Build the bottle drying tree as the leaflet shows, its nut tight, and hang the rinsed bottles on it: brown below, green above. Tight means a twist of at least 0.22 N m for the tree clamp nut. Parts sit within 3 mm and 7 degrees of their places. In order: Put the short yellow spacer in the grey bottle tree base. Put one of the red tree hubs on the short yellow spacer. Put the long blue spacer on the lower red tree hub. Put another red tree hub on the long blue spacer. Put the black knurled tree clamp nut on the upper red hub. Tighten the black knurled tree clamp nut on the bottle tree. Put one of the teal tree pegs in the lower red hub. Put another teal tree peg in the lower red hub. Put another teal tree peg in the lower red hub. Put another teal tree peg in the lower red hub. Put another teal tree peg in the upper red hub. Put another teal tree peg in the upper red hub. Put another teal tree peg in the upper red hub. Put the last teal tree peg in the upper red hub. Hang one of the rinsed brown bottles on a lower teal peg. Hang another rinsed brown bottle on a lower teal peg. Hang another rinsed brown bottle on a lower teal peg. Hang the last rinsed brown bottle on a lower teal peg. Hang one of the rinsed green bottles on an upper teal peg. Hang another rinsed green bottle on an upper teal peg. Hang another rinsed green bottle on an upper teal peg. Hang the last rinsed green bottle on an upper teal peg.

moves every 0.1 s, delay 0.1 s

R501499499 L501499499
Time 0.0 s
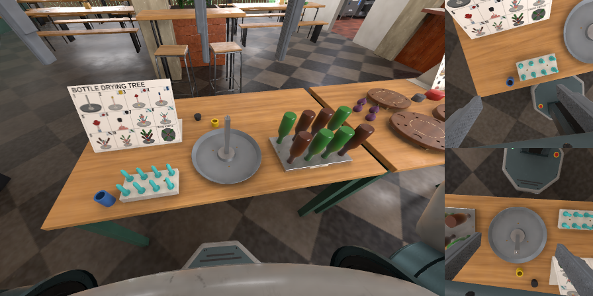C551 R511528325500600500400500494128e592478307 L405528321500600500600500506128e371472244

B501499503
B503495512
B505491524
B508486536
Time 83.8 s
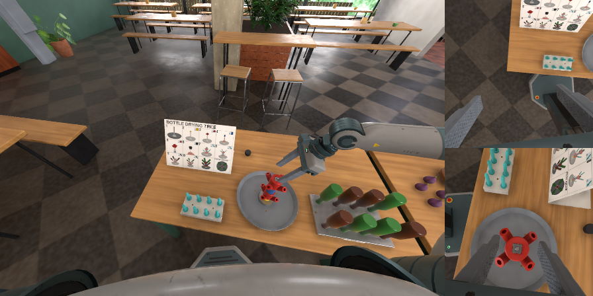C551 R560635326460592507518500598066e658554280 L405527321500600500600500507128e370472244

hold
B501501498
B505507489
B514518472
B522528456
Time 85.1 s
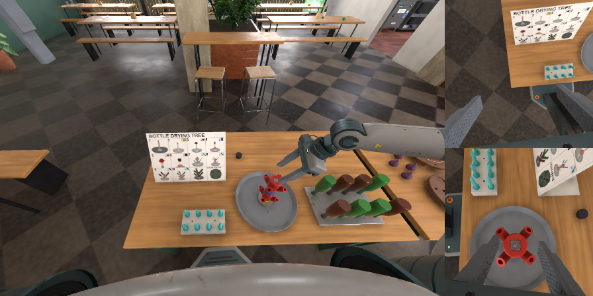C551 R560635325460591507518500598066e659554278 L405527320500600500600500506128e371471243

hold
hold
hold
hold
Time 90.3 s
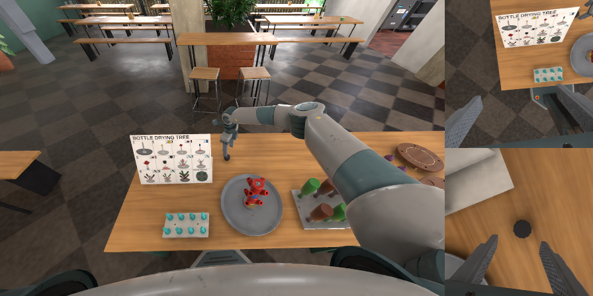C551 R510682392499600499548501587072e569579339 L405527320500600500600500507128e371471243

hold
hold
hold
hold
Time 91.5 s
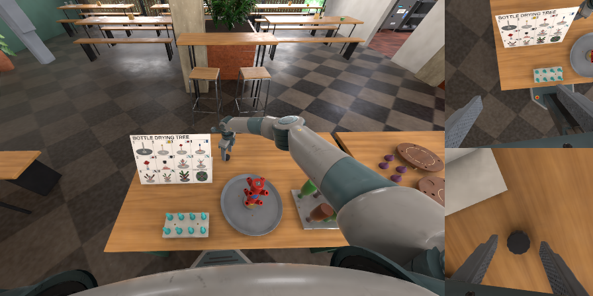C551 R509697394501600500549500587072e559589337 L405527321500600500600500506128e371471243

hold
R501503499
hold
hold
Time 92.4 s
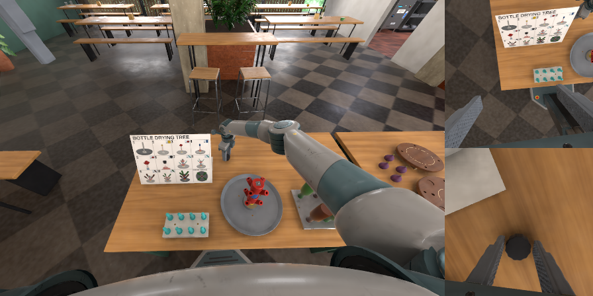C551 R509701394501600500550500587040e556592335 L405527321500600500600500506128e371471243

hold
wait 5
R502498498
hold
hold
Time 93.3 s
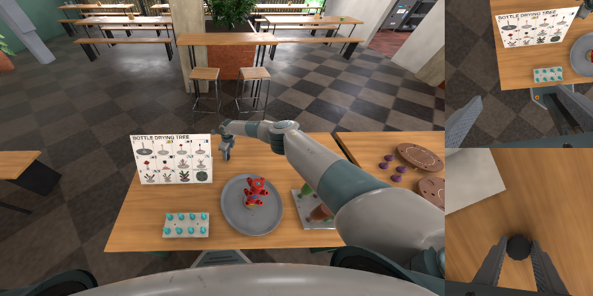C551 R509701394501600500549500587040e555592335 L405527321500600500600500506128e371471243

hold
hold
R501492499
R502484498
R506473494
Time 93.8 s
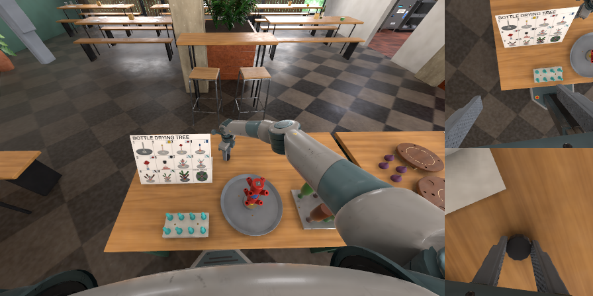C551 R509700394501600500549500587040e556592335 L405527320500600500600500506128e371471243

R512463488
R520453479
R526445472499499501500
R531441467e560452505
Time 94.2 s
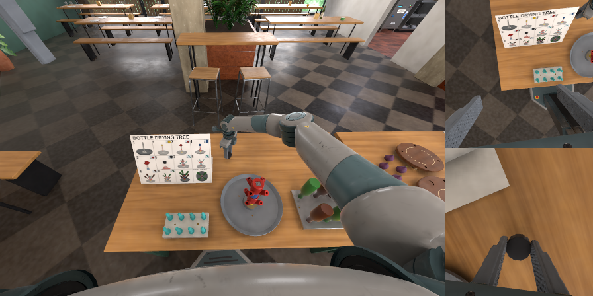C551 R512691391501600501549499587040e567584338 L405527320500600500600500506128e371471243

R533439464e560451500
R534439463499499500500e556454496
R534440461
R535440462499498499500
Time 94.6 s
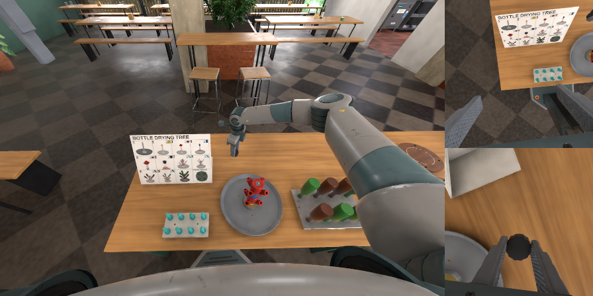C551 R521672381500600501548499588040e586568339 L405527320500600500600500507128e371472243

R535441461
R535441461498498500500
R535442461
R535442461e543463478
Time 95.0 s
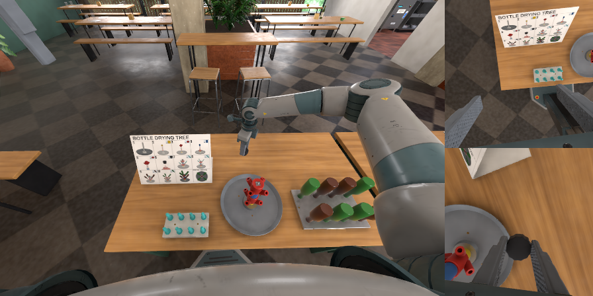C551 R531653369500600501547499588040e604556334 L405528321500600500600500506128e370472243

R535443462499499500500
R532448465
R528455470499498499500
R521466477
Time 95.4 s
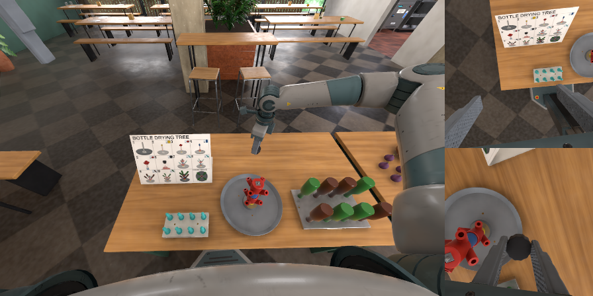C551 R542635358500600501546499589040e618544326 L405527321500600500600500507128e370471243

R514476484
R508486490
hold
hold
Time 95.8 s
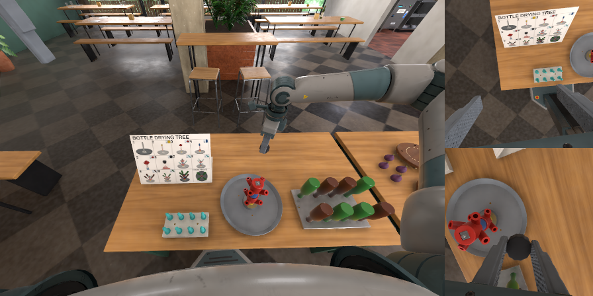C551 R547626352500600500545500590040e624540321 L405527321500600500600500507128e370471243

hold
hold
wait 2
R499499499
hold
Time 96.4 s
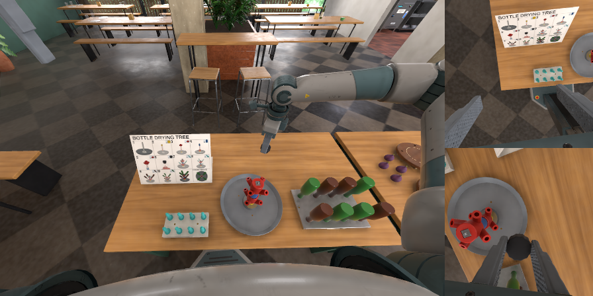C551 R548626351501600500544500590040e625539321 L405527321500600500600500506128e370471243

hold
hold
hold
B496501499
B484502497
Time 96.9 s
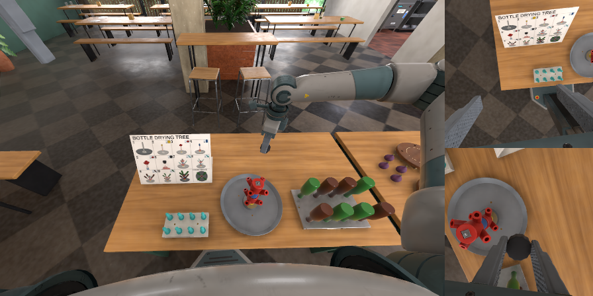C551 R547626352501600500544500590040e624539321 L405527321500600500600500507128e371471243

B469503493
B455504490
B447506488
B444506487
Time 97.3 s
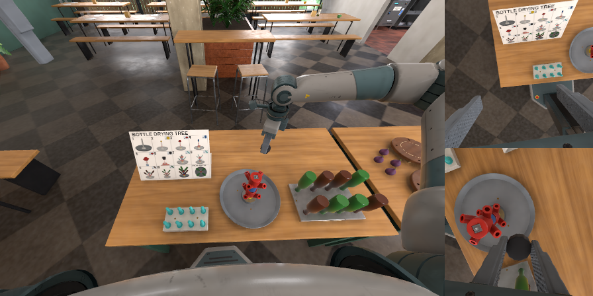C552 R548626350501600499544500590040e625539318 L405527319500600499600500506128e370471239

B449505488
B461504491
B477503495
hold
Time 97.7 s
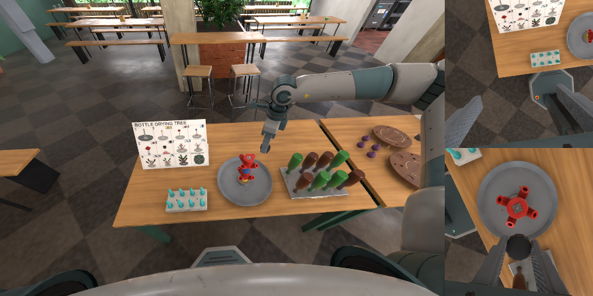C551 R547625353501600501544499590040e624540325 L405526321500600501600500507128e370472247

hold
hold
hold
hold
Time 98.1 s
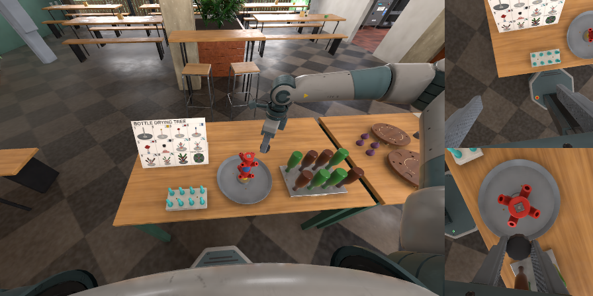C551 R547626352501600499544500590040e624539320 L405528322500600499600500507128e371471243

hold
hold
hold
hold
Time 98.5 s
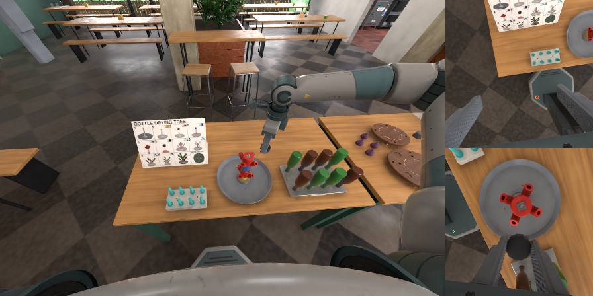C551 R547625352501600500544499590040e624539322 L405527320500600500600500506128e370472244

hold
hold
R501498497
hold
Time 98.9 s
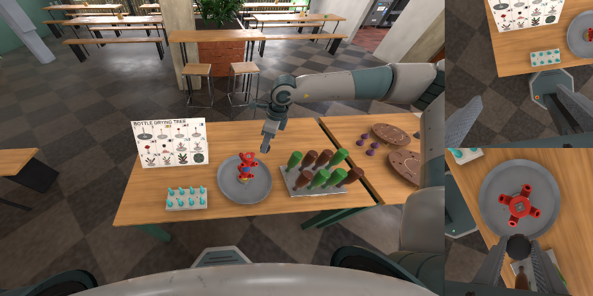C551 R547626351501600500544500590040e624539321 L405527321500600500600500507128e371471243

hold
R500502500500498500500
R499506502500496500500
R499514504500491500500
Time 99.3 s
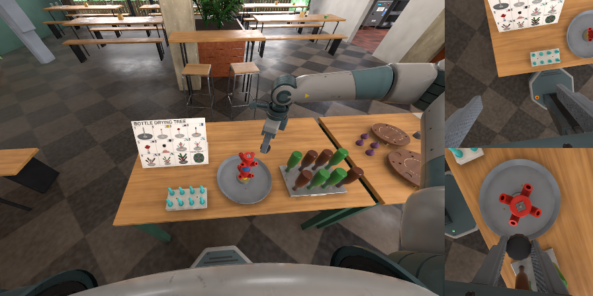C551 R547626352501600500544500590040e624539321 L405527321500600500600500507128e370471243

R499521505500487500500
R499525506500484500500
R498526506500484500500
R498521506500487500500
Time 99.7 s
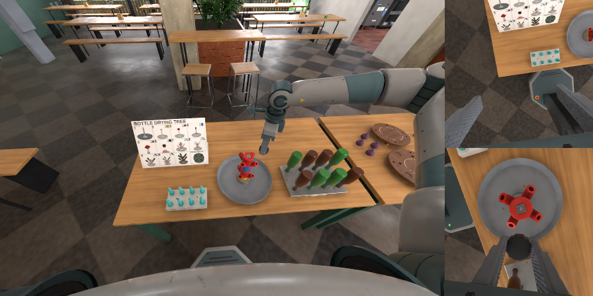C551 R547631353501600500533500594040e623543323 L405527321500600500600500506128e371471243

R499516504501490500500
hold
R500504500
hold
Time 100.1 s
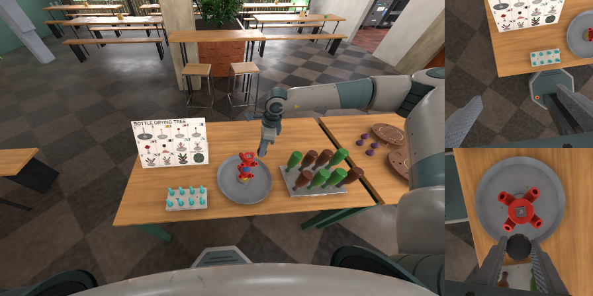C551 R547638355501600500521500598040e622546324 L405527321500600500600500506128e371471243

hold
R500499499
hold
R498499499
R494499500
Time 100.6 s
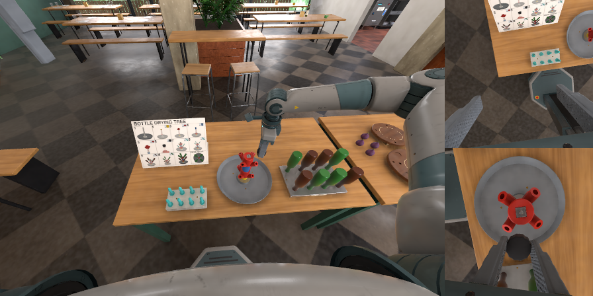C551 R546638355501600500520500598040e622547324 L405527321500600500600500507128e370471243

R486500501499500501500
R475501502
R468502504e473501517
R467503504
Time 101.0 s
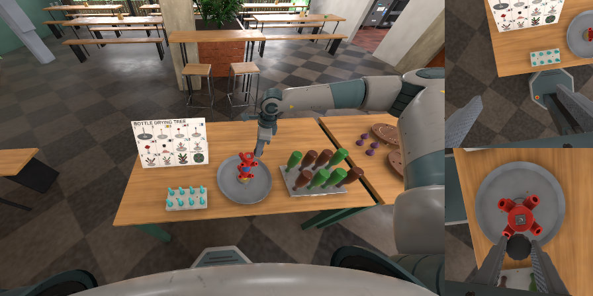C551 R541638356500600499520501598040e619547326 L405527321500600500600500506128e370471243

R473505503
R484507501
R493508499
R499508499
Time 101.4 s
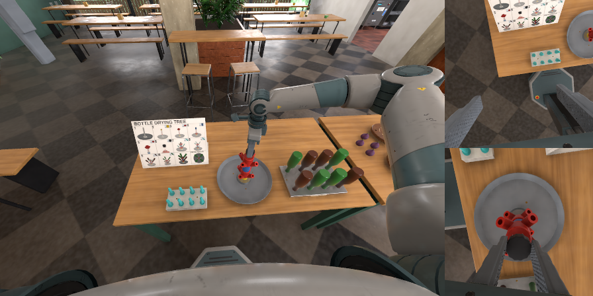C551 R534640357500600499520501598040e611548331 L405527321500600500600500506128e371471243

R501507499
hold
hold
hold
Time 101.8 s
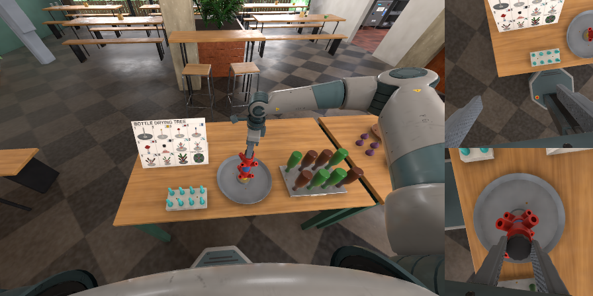C551 R533642357500600499520501598040e610549332 L405527321500600500600500506128e370472243

hold
hold
R500503500500523501500
R500503500501546501500e500503500
R501503500501565500500
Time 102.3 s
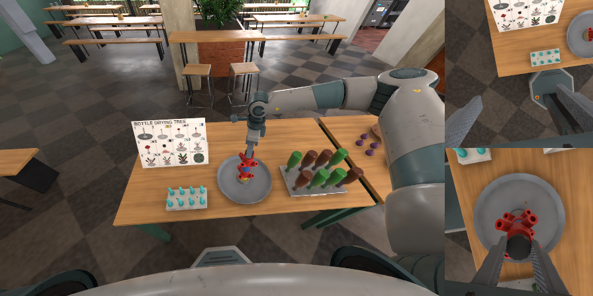C551 R533642357500600499530501595040e610549332 L405527321500600500600500507128e371472244

R501503500501572500500
R501503500501574500500
R501503499501575500500e501506500
R501503499501575500500
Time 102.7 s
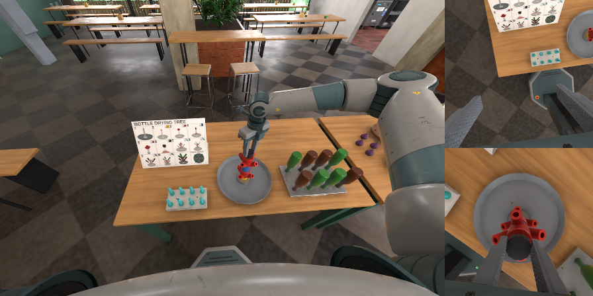C551 R533643358500600500588500547040e610551331 L405528321500600500600500506128e370472244

R500503499501576500500e499504501
R500503498500576500500
R500503498500576500500
R499503498500575500500e499504501
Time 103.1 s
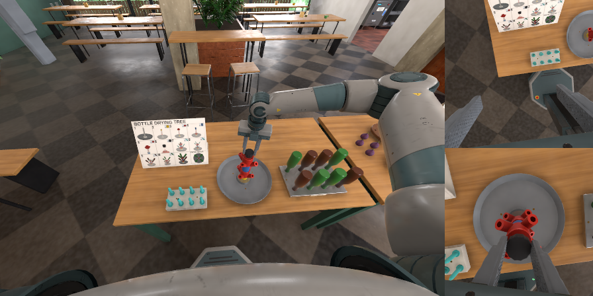C551 R534642358500600501594500467040e611551331 L405527321500600500600500507128e370471244

R499503498500575500500
R499503498500576500500
R498503498500572500500
R498503499500553500500
